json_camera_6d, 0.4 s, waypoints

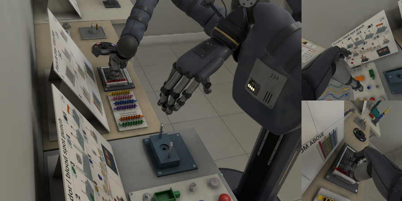R -141 -102 1255, -9 75 66, -30 -65 70, 12, tips 15 34 124, 24 60 125, 6 61 126, -10 40 66, -22 39 59. L 76 -10 685, -8 78 62, 87 -25 43, 96, tips 15 12 123, 21 -106 124, 4 -106 125, -13 -107 122, -28 -104 102. Camera 742, 8 -78 -61
{"right": {"position": [-0.141, -0.102, 1.255], "rotation": [-0.951, 0.130, -0.282, -0.296, -0.651, 0.699], "gripper": 0.012, "thumb": [0.015, 0.034, 0.124], "index": [0.024, 0.060, 0.125], "middle": [0.006, 0.061, 0.126], "ring": [-0.010, 0.040, 0.066], "little": [-0.022, 0.039, 0.059]}, "left": {"position": [0.076, -0.010, 0.685], "rotation": [-0.493, -0.567, 0.660, 0.867, -0.251, 0.431], "gripper": 0.096, "thumb": [0.015, 0.012, 0.123], "index": [0.021, -0.106, 0.124], "middle": [0.004, -0.106, 0.125], "ring": [-0.013, -0.107, 0.122], "little": [-0.028, -0.104, 0.102]}}

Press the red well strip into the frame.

{"right": {"position": [-0.141, -0.090, 1.259], "rotation": [-0.950, 0.128, -0.285, -0.297, -0.653, 0.697], "gripper": 0.013, "thumb": [0.015, 0.032, 0.124], "index": [0.024, 0.060, 0.125], "middle": [0.006, 0.061, 0.126], "ring": [-0.010, 0.040, 0.066], "little": [-0.021, 0.039, 0.060]}, "left": {"position": [0.076, -0.010, 0.685], "rotation": [-0.493, -0.568, 0.659, 0.867, -0.251, 0.431], "gripper": 0.096, "thumb": [0.015, 0.012, 0.123], "index": [0.021, -0.106, 0.124], "middle": [0.004, -0.106, 0.125], "ring": [-0.013, -0.107, 0.122], "little": [-0.028, -0.104, 0.102]}}
